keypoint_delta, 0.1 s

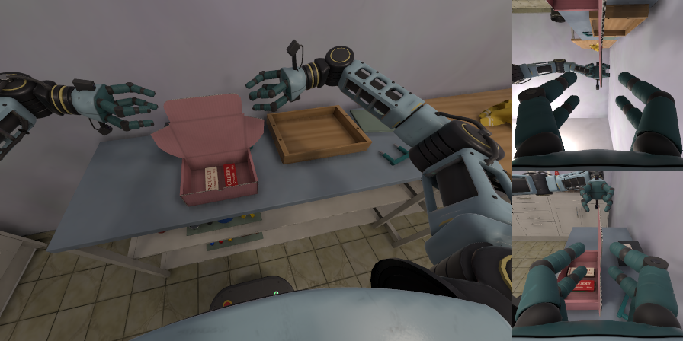R -4 239 435, -95 25 -19, -20 -2 98, 30, tips 18 -23 131, 19 23 131, -19 23 131, -19 -23 131. L -267 240 380, 95 24 20, -20 -2 98, 52, tips 19 34 131, 19 -34 131, -19 -34 131, -19 34 131. Base. Camera 511, 0 79 61, 100 0 0

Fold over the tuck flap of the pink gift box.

R479506494496499519503500482t500512496i500483495m500483495r500518494 L522505503504500477494499523t500488500i500512500m500512500r500488500 B500500500
